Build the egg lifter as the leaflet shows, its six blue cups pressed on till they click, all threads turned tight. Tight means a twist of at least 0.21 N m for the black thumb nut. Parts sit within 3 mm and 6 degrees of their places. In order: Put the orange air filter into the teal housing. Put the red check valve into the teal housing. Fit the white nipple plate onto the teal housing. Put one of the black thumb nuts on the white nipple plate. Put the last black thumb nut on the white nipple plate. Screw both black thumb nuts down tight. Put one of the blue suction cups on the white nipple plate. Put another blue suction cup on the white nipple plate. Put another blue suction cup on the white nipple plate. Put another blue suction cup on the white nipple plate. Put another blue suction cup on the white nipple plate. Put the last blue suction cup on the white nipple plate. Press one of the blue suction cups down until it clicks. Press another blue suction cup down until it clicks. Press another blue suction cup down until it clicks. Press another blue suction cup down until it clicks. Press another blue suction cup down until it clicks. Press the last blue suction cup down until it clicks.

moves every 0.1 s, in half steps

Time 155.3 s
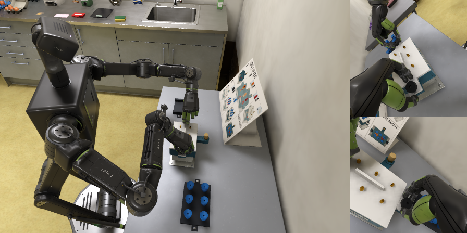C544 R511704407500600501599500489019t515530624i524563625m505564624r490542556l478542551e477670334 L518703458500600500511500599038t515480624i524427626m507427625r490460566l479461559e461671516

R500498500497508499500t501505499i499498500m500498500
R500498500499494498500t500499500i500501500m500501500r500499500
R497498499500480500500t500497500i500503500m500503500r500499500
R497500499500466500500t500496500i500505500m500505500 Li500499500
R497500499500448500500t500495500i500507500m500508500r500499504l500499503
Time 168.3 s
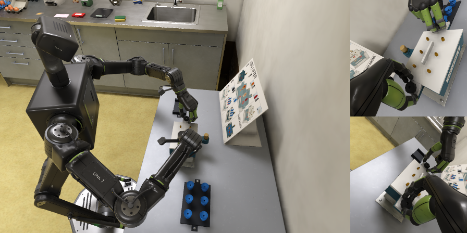C544 R511703407499600500495500600018t513530624i525562625m506564625r490543556l478542551e471663323 L518703458500600500421500562034t515478625i524428626m506428625r490460566l478461559e451675528

Rt511523492i496487495 L500502500499442498500t500493500i500505500m500505500
L500502500500460500500i500507500
L498500501503478501500t500494500i500508500m500505500
R498498501 L497500502503490501500t500499499i500508499m500505500
L498502501i500508499m500505500
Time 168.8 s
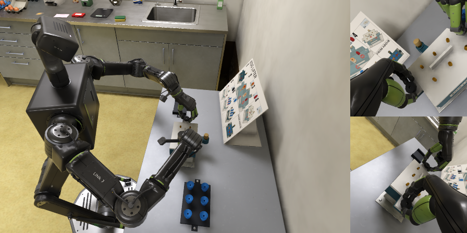C544 R511703407499600500495500600018t514530624i524563625m506564625r490543556l478542551e471663323 L518703458500600500406500533024t515474625i524435626m506435625r490460566l478461559e452676526

R498498501499506498500 L498502501500502500500i500502499m500505500
R498498501499510498500 L497500499500508500500t501493499i499502499m500501499
R498498501500518500500 L496500500501518502500t502483496i499506498m500504497r500500498l500500498
R498498501500528500500 L497500502501528502500t502475492i498510497m499508496r500500497l501500497
R500498500500544500500 L498500501500542500500t502474491i498512496m499510495r500500497
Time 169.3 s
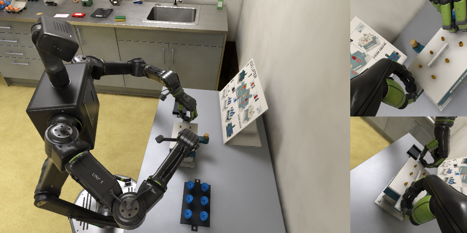C544 R511703407500600500508501600018t514530624i524562625m506564625r490543556l478542551e470663321 L518704458500600500410500545020t516472624i524437625m506437625r490460564l479461558e451676527

R500498500500558500500 L497500499500554500500t501476492m499510496r500500497l501499497
R498498501499566498500 L497500499500564500500t500476492r500500497
R500498500499572498500t513523491 L497502499500570500500m500508497r500500497l500500498
R498498501500564500500e500492496 L497502499500564500500t498477492i499513496r500500497l500500498
R497498502500550500500 L497500499500550500500
